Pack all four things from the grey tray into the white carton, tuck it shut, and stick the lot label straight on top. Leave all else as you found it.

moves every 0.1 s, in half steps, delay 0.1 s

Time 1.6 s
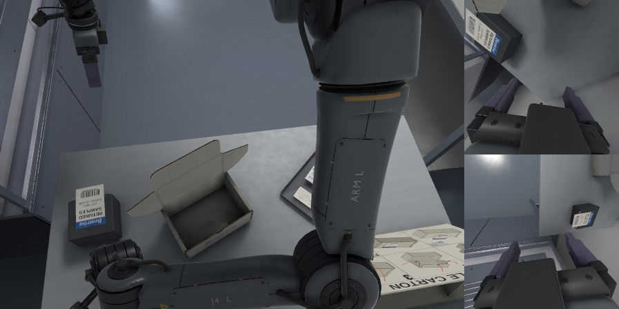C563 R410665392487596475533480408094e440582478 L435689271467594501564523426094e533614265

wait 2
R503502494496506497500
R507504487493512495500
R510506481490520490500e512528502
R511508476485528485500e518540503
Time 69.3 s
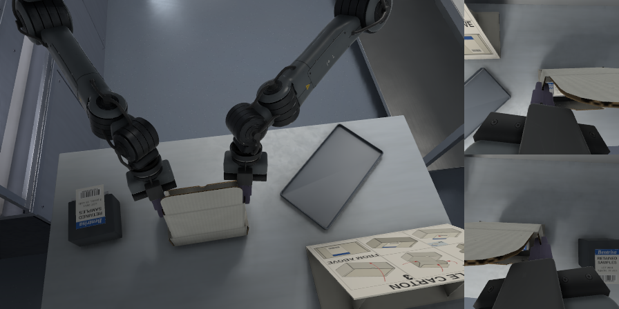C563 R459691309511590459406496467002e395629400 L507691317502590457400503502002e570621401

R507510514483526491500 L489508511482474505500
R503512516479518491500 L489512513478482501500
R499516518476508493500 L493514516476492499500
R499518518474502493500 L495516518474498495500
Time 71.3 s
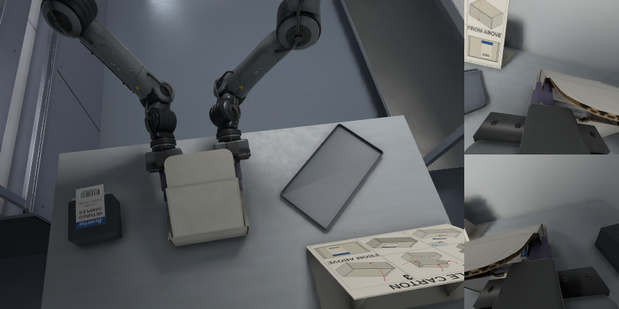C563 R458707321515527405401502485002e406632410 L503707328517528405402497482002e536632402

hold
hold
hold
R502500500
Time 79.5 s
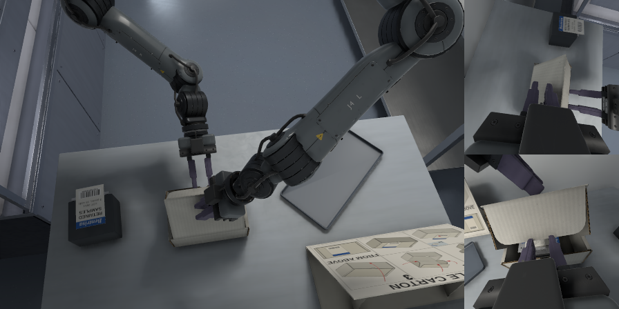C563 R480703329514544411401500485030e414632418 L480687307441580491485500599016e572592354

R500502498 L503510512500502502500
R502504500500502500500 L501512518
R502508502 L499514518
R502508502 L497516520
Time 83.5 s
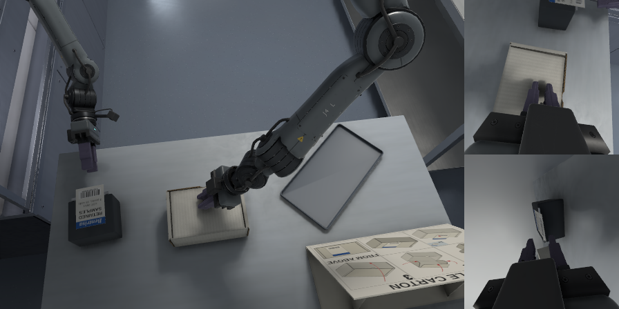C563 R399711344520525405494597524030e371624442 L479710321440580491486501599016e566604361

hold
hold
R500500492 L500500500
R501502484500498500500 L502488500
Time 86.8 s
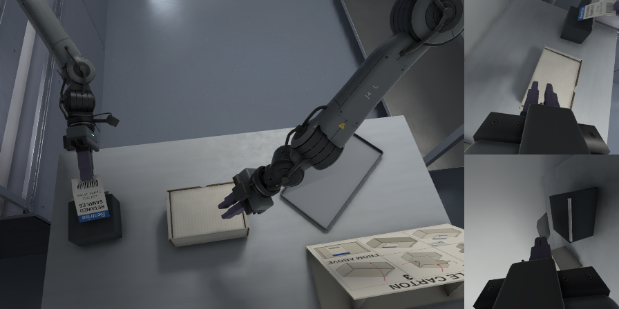C563 R408697332520524405495597524000e366622439 L494696310439576478466500594016e581595365

R584492493500502500500
R588498493500502500500
R588500493500504500500
R588500493e563520486
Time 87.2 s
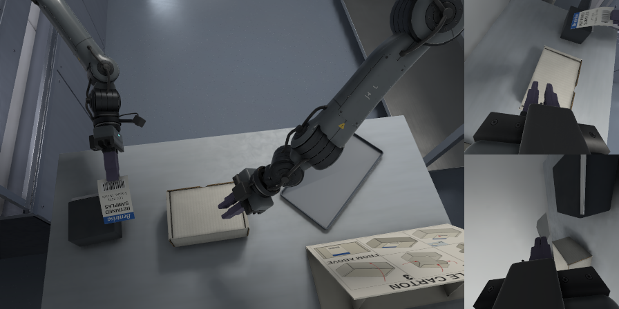C563 R426695330518524405495597524000e377627439 L494696310439576478466500594016e581595365

R586500493500502500500e561518482
R586500493500502500500e567516484
R588500495500502500500e571514486
R582502495500502500500e571510484
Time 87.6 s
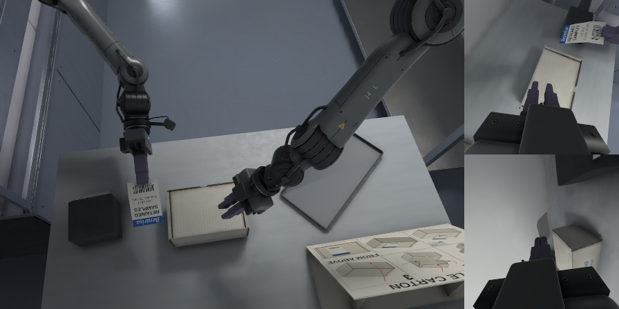C563 R445695328516524404496597523000e391631435 L494696310439576478466500594016e581595365

R576504494502502500500e567506484
R568504494502502500500e565502482
R564504494500502500500e561500482
R560506495
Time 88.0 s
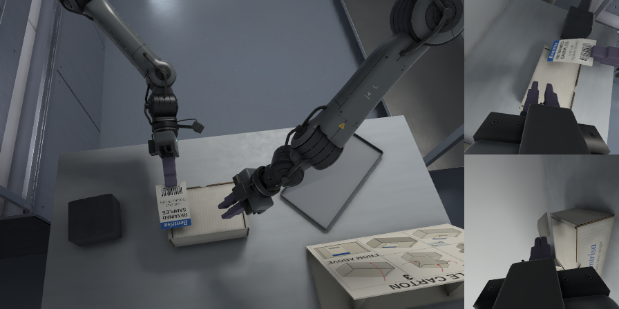C563 R463695326514524404496597524000e407633432 L494696310439576478466500594016e581595365

R556508497
R542506498
R528502498500502500500
R512500499
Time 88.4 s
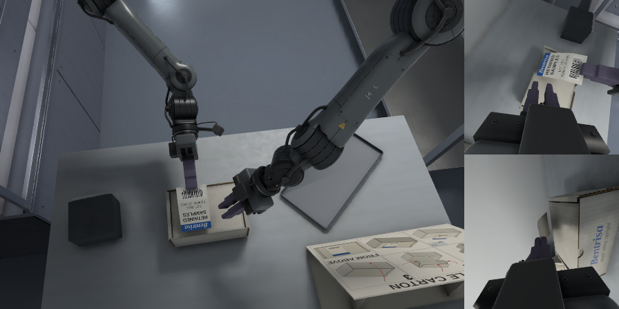C563 R475697325514524404496597524000e419632428 L495696310439576478466500594016e581595365

hold
R498502500
hold
hold
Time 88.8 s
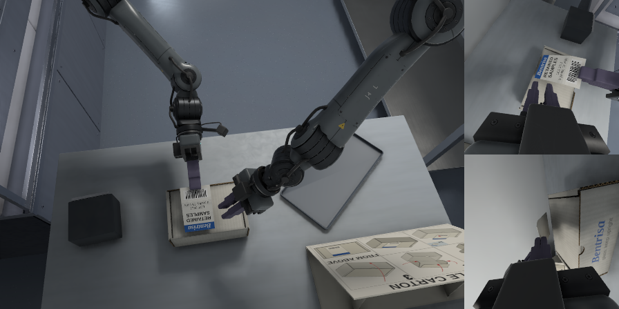C563 R476697325513524404496597524000e421631427 L494696310439576478466500594016e581595365

R496500500 L496500500 B500501500
R492500500 L492500500 B500503500
R488502503 L488500503 B501506500
R486500503 L486500505 B501508500
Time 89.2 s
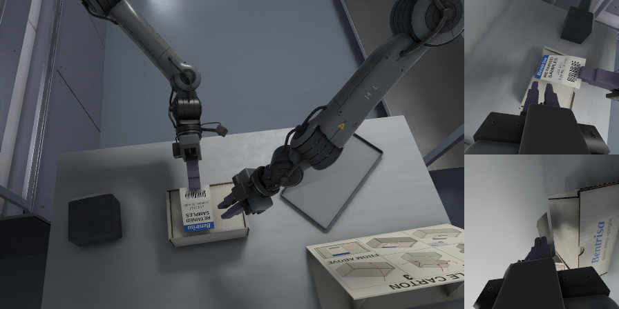C563 R476697325513524404496597524000e421632428 L494696310439576478466500594016e581596365

R482498503 L482498503 B501510500
R476500505 L478500505 B501512499
R474500507 L474500505 B502513499
R474500506 L472500506 B502514500
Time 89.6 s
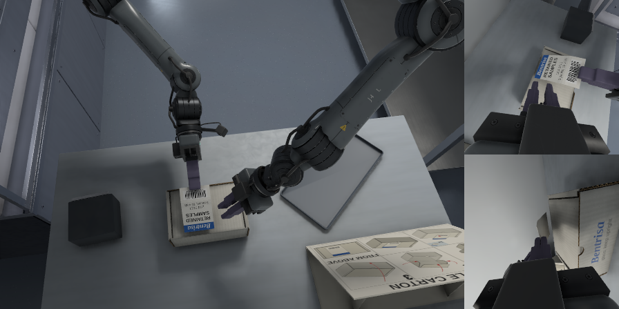C563 R476697325513524404496597524000e421632429 L494696310439576478467500594016e584597363

R470500506 L470500506 B501515500
R470500506e466502506 L472500508 B501515500
R470500508e468502504 L472500508 B502515500
R470500504 L470500506 B502514499
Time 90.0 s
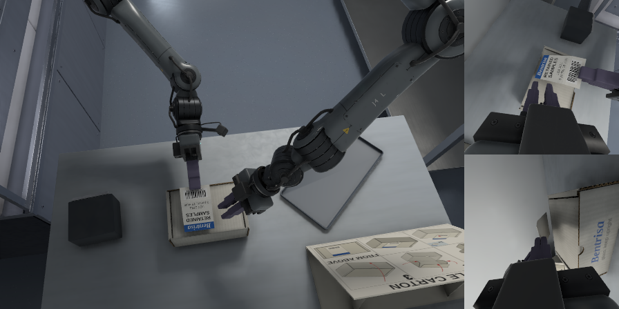C563 R476697325513524404496597524000e421633429 L494696311439576478467500594016e587599361

R474500506 L472500506 B501513499
R474500506 L474500508500498500500 B501513500
R478500505 L478500505 B501511500
R484500503 L484500501 B501509500
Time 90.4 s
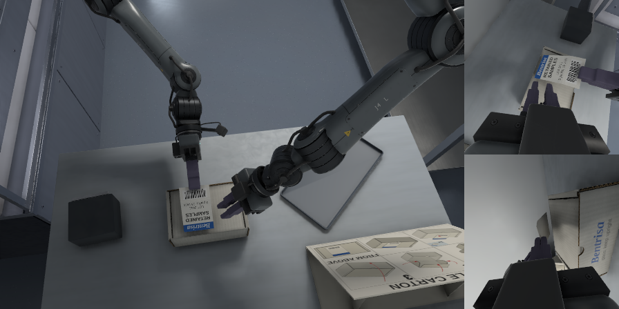C563 R476697325513524404496597524000e422633430 L494696311439576478466500594016e590601359

R486500503 L486500503 B501507500
R490502503 L490500503 B501505500
R494500502 L494500500 B500503500
hold
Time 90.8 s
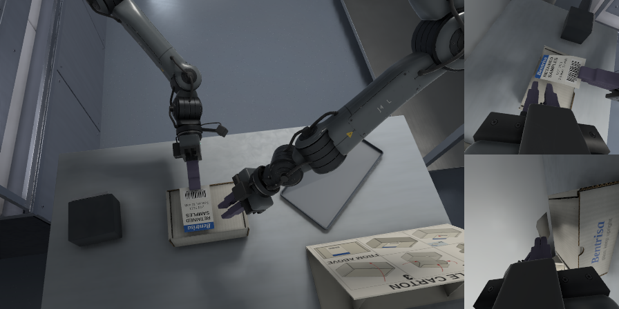C563 R476697325513524404497597524000e423632430 L494696310439576477466500594016e592602358

hold
hold
hold
hold
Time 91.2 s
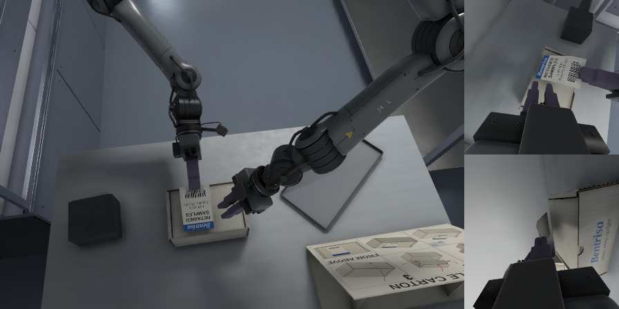C563 R476697325513524404496597524000e422632431 L494696310439576477466500594016e592602358

R500508500 L494500498500500500484
R500516502500498500500 L486502495
R500520504 L469506490
R498524504 L457510487
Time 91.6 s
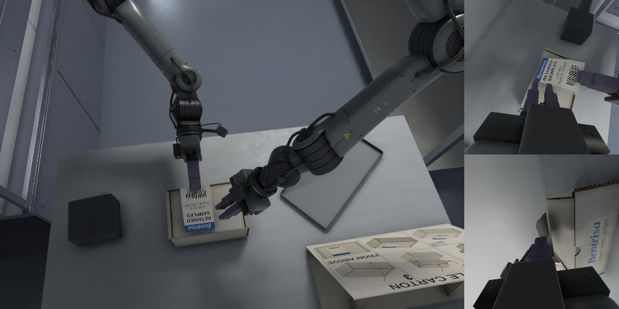C563 R476699326514524404496597524000e423632430 L492697310439576477466500594016e591603357

R498526506 L451514487500498500500
R498526508 L451520489
R498524508 L453526491
R498520506 L457528493
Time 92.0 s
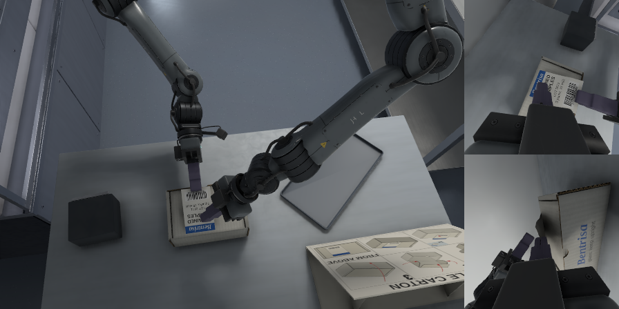C563 R476705327514524404496597524000e427633429 L481700307439576477465500594000e581607355

R500512504 L474530496
R500508502 L490534499500500500500
L498530498
L498522498
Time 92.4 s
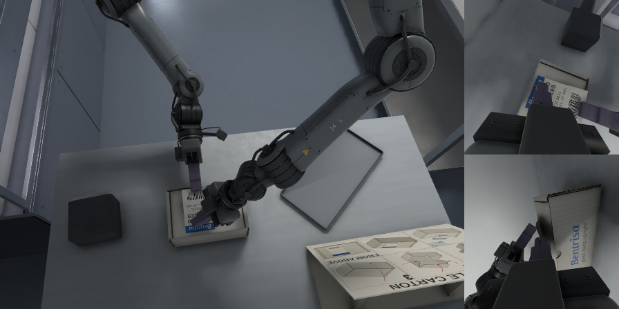C563 R476707328514524404496597524000e429633428 L476707306438575477465500594000e572611354

L500516500
L500510502
hold
hold
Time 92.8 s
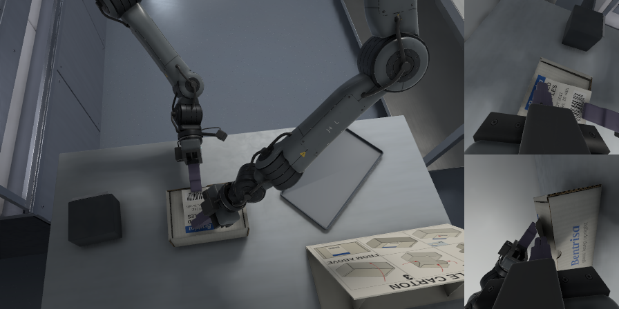C563 R476707328514524404496597524000e429633428 L476709306438575477465500594000e570612355

hold
R500500500500500500516
hold
hold
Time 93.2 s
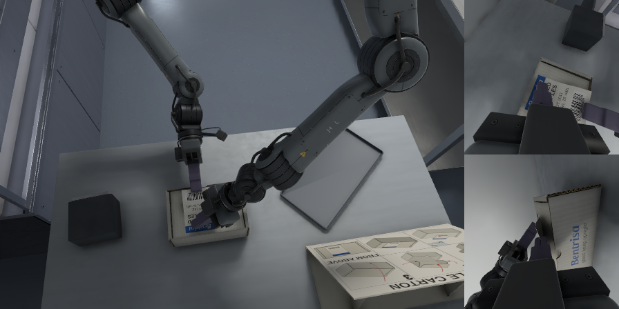C563 R476707328514524404497597524000e429633428 L476709306438575477465500594000e570612355

hold
hold
hold
hold
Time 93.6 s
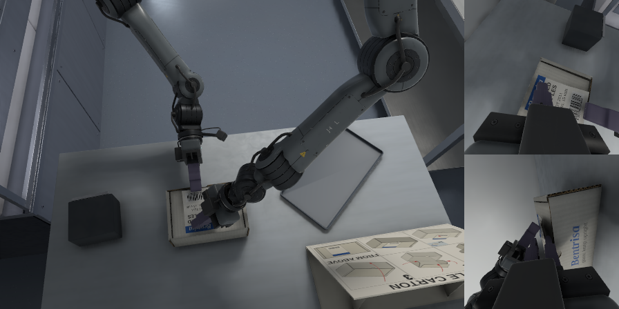C563 R476707328514524404496597524016e429633428 L476709306438575477465500594000e570612355

L502508502
R498498506
R497498514
R495500524
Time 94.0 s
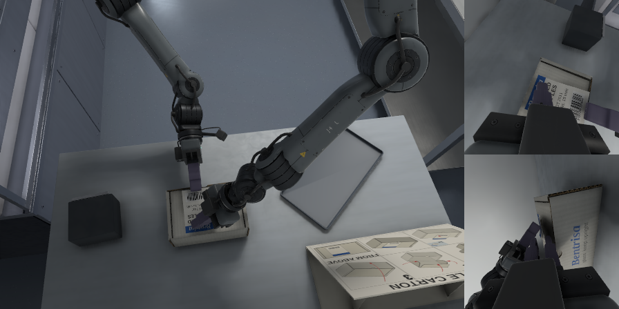C563 R476707328514524404497597523016e429633428 L476709306438575477466500594000e570612355

R496498530
R494494536 L502506502
R491488551 L502500502
R486480561e463492544 L500492506
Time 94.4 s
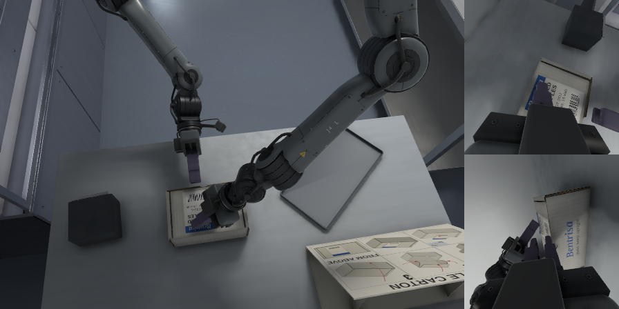C563 R474706335514524404497597524016e426632433 L476709306438575477465500594000e570612355

R480474563 L499482514
R465470552 L496480526e522492503
R448466537 L493488545
R435464526 L493500545
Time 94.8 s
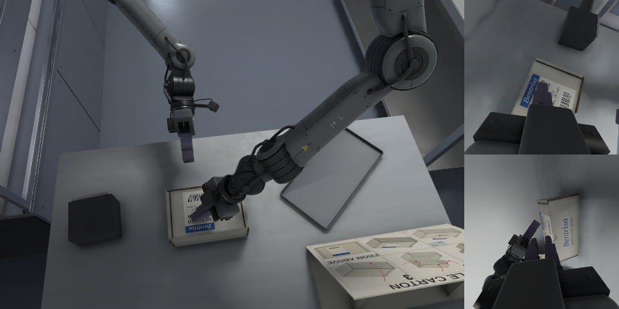C563 R468700348514524404496597524016e417629444 L476706310439576477465500594000e573611355

R431464524 L494516530
R445470519 L499522510
R465480512 L500520502
R484490505 L502512500
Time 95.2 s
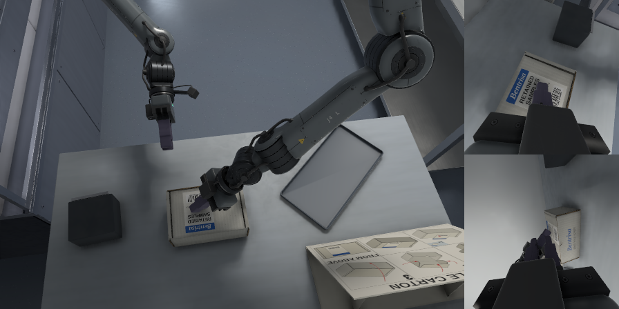C563 R455693353514524404496597524016e402624451 L474709316439575477465500594000e574613358

L500506500
L500500500
L500488502
L499480512
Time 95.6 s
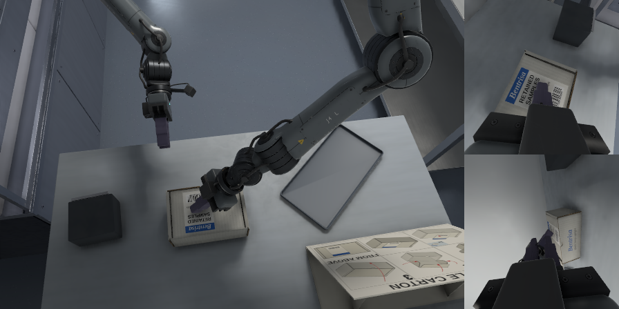C563 R454692354514524404496597524016e400623452 L475710316439576477465500594000e574613358

R500500500 L496482530
L493492543
L492504541
L496512526
